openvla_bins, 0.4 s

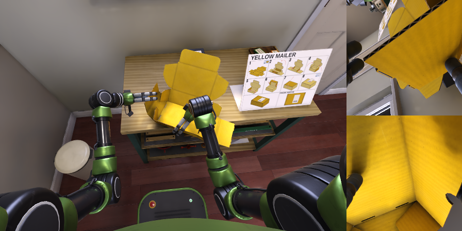R 41 48 813, -41 55 73, -43 58 -69, 102, tips 0 -61 145, 12 58 147, -12 58 147. L -103 -92 784, 96 -11 24, -25 -7 97, 100, tips 0 60 145, 12 -58 146, -12 -57 146. Base. Head -5 59. Camera 759, 0 -51 -86

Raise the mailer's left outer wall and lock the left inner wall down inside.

130 129 128 128 123 121 212 128 128 128 128 128 128 128 128 128 132 125 129 126 62 139 205 128 129 128 128 128 128 128 128 128 128 128 128 128 128
